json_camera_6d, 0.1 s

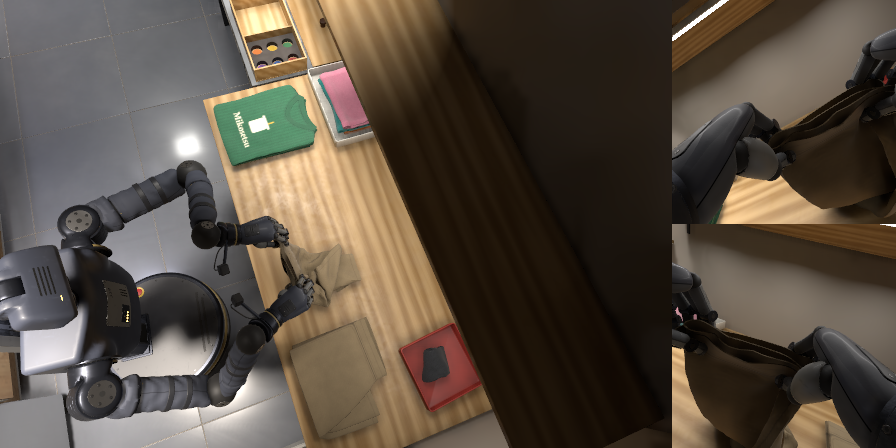R -105 164 1137, 15 -33 93, 83 -47 -30, 0, tips 14 44 122, 22 56 125, 3 57 125, -12 51 121, -27 53 109. L -158 57 1156, 45 30 84, -86 41 31, 0, tips 17 -42 123, 20 -58 126, 3 -53 125, -13 -49 122, -27 -51 109. Base. Camera 2136, 7 -31 -95
{"right": {"position": [-0.105, 0.164, 1.137], "rotation": [-0.536, -0.820, -0.203, 0.831, -0.469, -0.299], "gripper": 0.000, "thumb": [0.014, 0.044, 0.122], "index": [0.022, 0.056, 0.125], "middle": [0.003, 0.057, 0.125], "ring": [-0.012, 0.051, 0.121], "little": [-0.027, 0.053, 0.109]}, "left": {"position": [-0.158, 0.057, 1.156], "rotation": [0.251, 0.865, -0.435, -0.859, 0.406, 0.311], "gripper": 0.000, "thumb": [0.017, -0.042, 0.123], "index": [0.020, -0.058, 0.126], "middle": [0.003, -0.053, 0.125], "ring": [-0.013, -0.049, 0.122], "little": [-0.027, -0.051, 0.109]}, "base": [0.000, 0.000, 0.000]}

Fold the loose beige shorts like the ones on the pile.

{"right": {"position": [-0.104, 0.158, 1.118], "rotation": [-0.536, -0.819, -0.203, 0.831, -0.470, -0.299], "gripper": 0.000, "thumb": [0.021, 0.078, 0.101], "index": [0.019, 0.034, 0.114], "middle": [0.005, 0.045, 0.120], "ring": [-0.012, 0.051, 0.121], "little": [-0.027, 0.053, 0.109]}, "left": {"position": [-0.158, 0.051, 1.137], "rotation": [0.252, 0.864, -0.435, -0.859, 0.407, 0.311], "gripper": 0.000, "thumb": [0.021, -0.078, 0.101], "index": [0.020, -0.031, 0.114], "middle": [0.005, -0.043, 0.120], "ring": [-0.013, -0.049, 0.122], "little": [-0.027, -0.051, 0.109]}, "base": [0.000, 0.000, 0.000]}
